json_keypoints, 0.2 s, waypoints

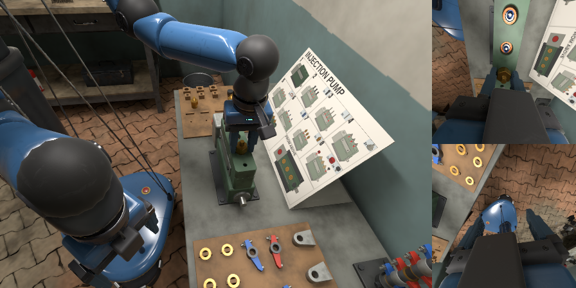R 333 -360 182, 0 0 -100, -50 -87 0, 94. L 527 -102 181, 0 0 -100, 99 15 0, 33. Base. Camera 476 -474 590, -2 67 -74, 100 7 3
{"right": {"points": [332.7, -360.3, 301.6, 361.2, -310.7, 181.7, 304.2, -409.5, 181.5]}, "left": {"points": [526.6, -102.6, 300.8, 552.8, -98.2, 180.8, 500.2, -106.2, 180.8]}, "base": [0.0, 0.0, 0.000]}

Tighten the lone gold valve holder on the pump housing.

{"right": {"points": [332.6, -360.1, 301.9, 361.0, -310.6, 182.0, 304.0, -409.3, 181.8]}, "left": {"points": [526.5, -102.6, 300.9, 546.3, -99.2, 180.9, 506.6, -105.2, 180.9]}, "base": [-0.1, 0.1, 0.000]}
